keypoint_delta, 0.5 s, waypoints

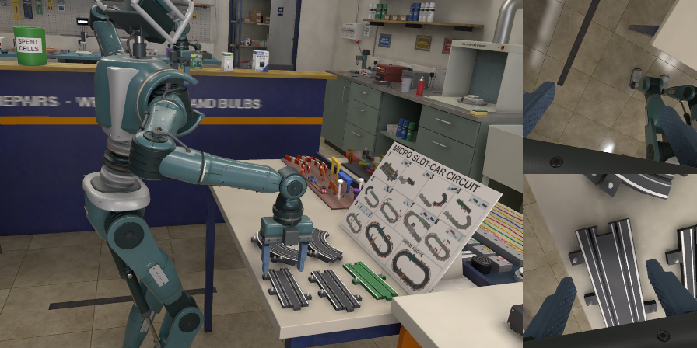R 85 545 930, 0 100 -1, 97 0 23, 74. L -318 262 1908, 0 100 0, 50 0 -86, 110. Base. Camera 581, 2 33 95, 100 -6 0

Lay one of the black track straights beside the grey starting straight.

R490500520489499497509500502 L500500500 B500500500
